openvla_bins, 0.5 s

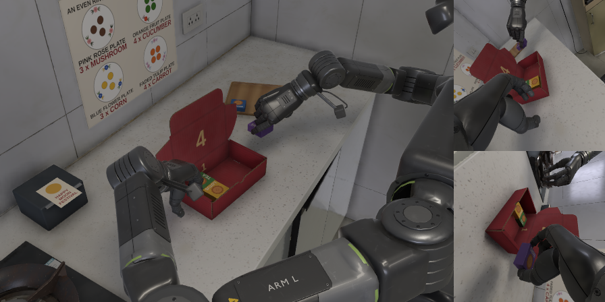R 92 -64 1145, -42 38 83, -71 43 -55, 29, tips 15 15 125, 15 74 125, 7 45 63, -10 42 56, -22 41 51. L -84 108 925, 6 70 71, -42 66 -62, 40, tips 15 -19 124, 24 -74 125, 6 -74 125, -10 -40 66, -21 -39 60. Base. Camera 777, 0 -79 -62

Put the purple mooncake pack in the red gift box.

59 164 112 129 118 120 37 128 128 128 128 128 128 128 128 128 128 128 128 128 128 128 127 129 128 128 128 128 106 128 128 128 128 128 128 128 128 128 128 128 128 128 128 128 128 128 128
